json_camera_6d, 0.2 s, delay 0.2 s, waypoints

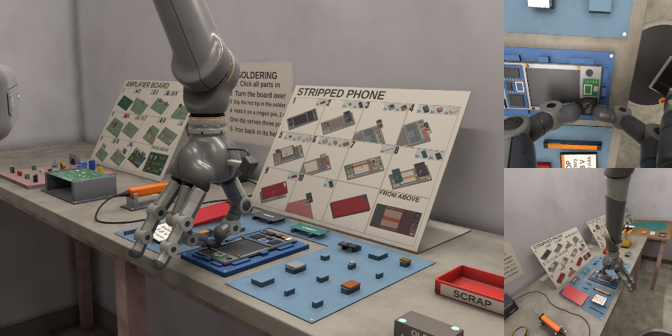R -68 119 866, 1 98 19, -74 13 -66, 15, tips 0 -21 158, 30 115 165, 0 17 160, -30 116 164. Base. Camera 308, 0 -98 -19
{"arm": {"position": [-0.068, 0.119, 0.866], "rotation": [0.676, 0.137, -0.724, -0.737, 0.134, -0.663], "gripper": 0.015, "thumb": [0.000, -0.021, 0.158], "index": [0.030, 0.115, 0.165], "middle": [0.000, 0.017, 0.160], "ring": [-0.030, 0.116, 0.164]}, "base": [0.000, 0.000, 0.000]}

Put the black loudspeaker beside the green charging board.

{"arm": {"position": [-0.073, 0.122, 0.866], "rotation": [0.675, 0.144, -0.723, -0.738, 0.124, -0.664], "gripper": 0.013, "thumb": [0.000, -0.020, 0.157], "index": [0.030, 0.120, 0.161], "middle": [0.000, 0.016, 0.160], "ring": [-0.030, 0.116, 0.164]}, "base": [-0.001, 0.000, 0.000]}
